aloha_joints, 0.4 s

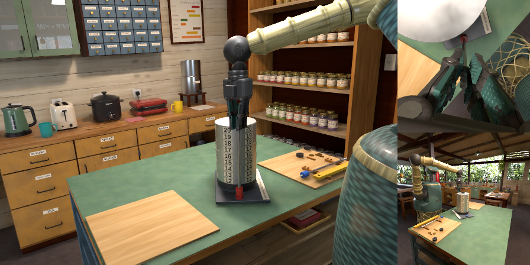R joints 147 16 58 103 -37 -74 127, 594 74 288, 0 1 -100, -90 -44 0, 12. Torso joints 537. Camera -212 561 529, 88 -38 -27, -41 -91 -6
[2.572, 0.280, 1.010, 1.805, -0.645, -1.284, 2.217, 0.11, 0.537]

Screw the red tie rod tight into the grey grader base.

[2.585, 0.272, 0.993, 1.805, -0.629, -1.273, 2.267, 0.00, 0.537]
